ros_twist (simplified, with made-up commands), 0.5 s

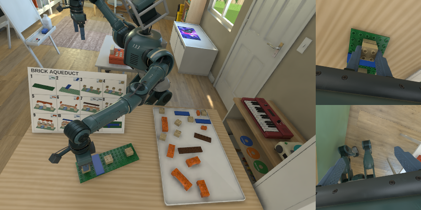R 359 -211 1074, 0 0 -100, 0 -100 0, 110. L 590 501 850, 0 -1 -100, -9 -100 1, 30. Base. Camera 645 894 1526, -52 -54 -66, -80 57 17

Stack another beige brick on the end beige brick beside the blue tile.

right_twist: {linear: {x: 0.000, y: 0.000, z: 0.000}, angular: {x: 0.00, y: 0.00, z: 0.00}}
right_gripper: {position: 0.110}
left_twist: {linear: {x: -0.003, y: 0.001, z: -0.036}, angular: {x: 0.02, y: 0.02, z: 0.00}}
left_gripper: {position: 0.001}
cmd_vel: {linear: {x: 0.000, y: 0.000}, angular: {z: 0.000}}
